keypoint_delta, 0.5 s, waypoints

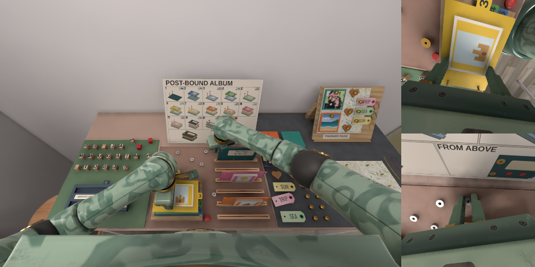R 82 673 391, -3 99 13, 97 0 26, 14. L -104 593 164, -1 100 0, 0 0 -100, 75. Base. Head 0 54. Camera 1473, 0 81 58, 100 0 0

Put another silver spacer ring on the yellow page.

R500500500514501504486501496 L500524501500501486500501512 E501500
